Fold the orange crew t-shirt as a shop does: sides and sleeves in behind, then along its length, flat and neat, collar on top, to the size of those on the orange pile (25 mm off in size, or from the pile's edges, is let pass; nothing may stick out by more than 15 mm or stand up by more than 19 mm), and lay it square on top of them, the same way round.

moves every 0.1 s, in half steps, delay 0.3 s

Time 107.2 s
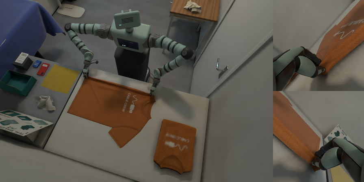C566 R387825426489591461475459412000t512530604i518541605m503540605e354765517 L536825384488591461526541587000t515466604i518453606m503455605e596740430

R502494504t500489500i500511500m501508500 L500494504t499512500i500492500m501491500
R502492504t500497500i500503500m500503500 L500492504503500499500t500504500m500497500
R500488504503500499500 L502490504t500499500i500501500m500501500
R501486505505500499500i500498500 L501486505504500498500
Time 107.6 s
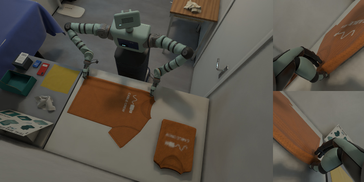C566 R387825427489591461475460412031t513518604i518561605m503561605e354765517 L536825384489591460525541588031t513482604i518438606m503439605e597740431

R503482506508500498500 L503482506506500497500i500501500
R501476505509500496500e504476500 L503478506508500498500
R501470505511500497500e505484507 L501472505511500497500
R501466505513500498500e504490509 L502466504514500496500
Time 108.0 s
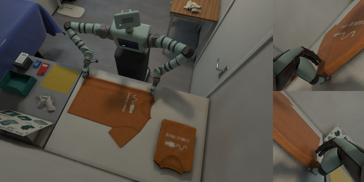C566 R387823427489592463475462411037t513514604i518564605m503564605e354762517 L536823385490592463525539589037t512485604i518436605m503436605e598739433

R501462503516500496500e504472500 L502460501516500496500
R499456497519500495500 L499454497519500495500
R496448491522500494500 L497448489522500494500
R494446487522500494500 L496446486522500494500
